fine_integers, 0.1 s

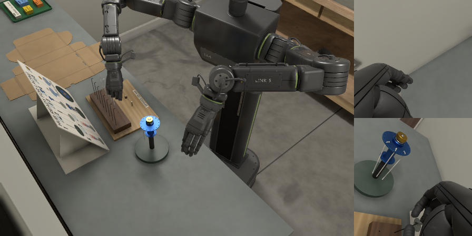R 437 -264 176, -4 -3 -100, 75 66 -5, 6, tips 15 26 91, 15 52 92, 5 36 62, -8 33 55, -18 33 50. L 546 159 347, 0 0 -100, -100 0 0, 81, tips 13 10 103, 18 -89 104, 3 -90 105, -11 -90 102, -24 -88 86. Base. Camera 1070 479 1155, -52 -39 -76, -60 80 0
43663,-26441,17579,-12793,-28421,665,580,1462,2604,9053,1500,5240,9174,526,3648,6217,-806,3335,5526,-1756,3252,4970,54596,15857,34665,22215,-22190,-36,8060,1265,1034,10330,1774,-8904,10425,333,-8954,10525,-1055,-9011,10210,-2367,-8788,8574,0,0,0

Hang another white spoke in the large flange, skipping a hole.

42452,-30257,16902,-10957,-29330,321,556,1469,2610,9053,1499,5228,9165,524,3657,6236,-811,3348,5483,-1816,3258,4902,54591,15872,34662,22217,-22188,-40,8060,1265,1034,10330,1774,-8904,10425,333,-8954,10525,-1054,-9011,10210,-2367,-8788,8574,-4,8,1
